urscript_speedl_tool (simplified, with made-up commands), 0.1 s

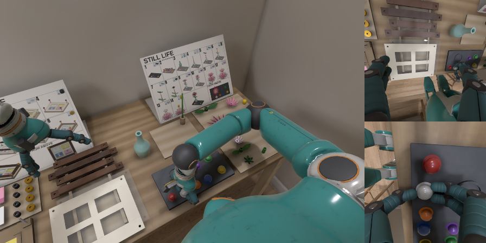R 1 736 316, -1 100 0, -58 0 82, 21, tips 0 -22 130, 12 17 131, -12 16 131. L -330 484 314, 20 97 13, 85 -24 46, 126, tips 0 75 145, 12 -74 147, -12 -74 147. Base. Camera 750, -1 75 66, 100 1 0

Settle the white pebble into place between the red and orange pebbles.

right: speedl(in_tool([0.000, 0.000, 0.000, 0.00, 0.00, 0.00]), a=5)
right: rq_move(194)
right: set_thumb([0.000, 0.000, 0.000])
right: set_index([0.000, 0.000, 0.000])
right: set_middle([0.000, 0.000, 0.000])
left: speedl(in_tool([0.000, 0.000, 0.000, 0.00, 0.00, 0.00]), a=5)
left: rq_move(0)
left: set_thumb([0.000, 0.000, 0.000])
left: set_index([0.000, 0.000, 0.000])
left: set_middle([0.000, 0.000, 0.000])
set_base([0.000, 0.000, 0.00])
